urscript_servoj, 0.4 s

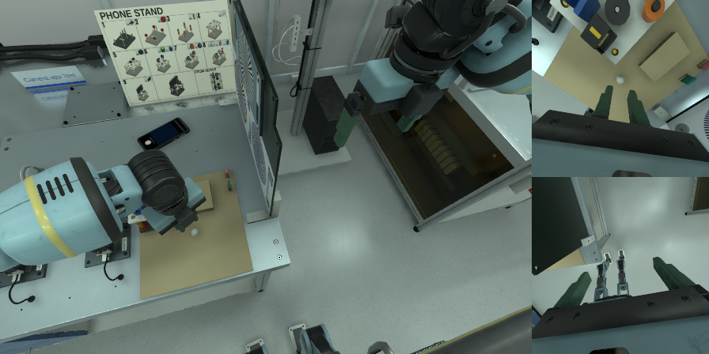R joints 109 39 -64 111 -75 115 -103, 393 -179 348, 0 0 -100, 0 -100 0, 110. L joints 105 41 -105 110 85 -76 97, 431 177 93, 0 0 -100, 46 -89 0, 27. Torso joints 490. Base. Camera 195 80 655, 46 -18 -87, -30 -95 4
servoj([1.8971, 0.6752, -1.1121, 1.9399, -1.3095, 2.0155, -1.8029]) # right
rq_move(0) # right
servoj([1.8288, 0.7080, -1.8337, 1.9144, 1.4901, -1.3244, 1.6942]) # left
rq_move(192) # left
set_torso([0.490])
set_base([0.000, 0.000, 0.0000])

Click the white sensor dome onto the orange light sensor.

servoj([1.8925, 0.6752, -1.1151, 1.9392, -1.3125, 2.0132, -1.8049]) # right
servoj([1.7465, 0.6780, -1.8907, 1.8608, 1.4111, -1.2371, 1.6890]) # left
set_torso([0.491])
set_base([0.000, 0.000, 0.0001])
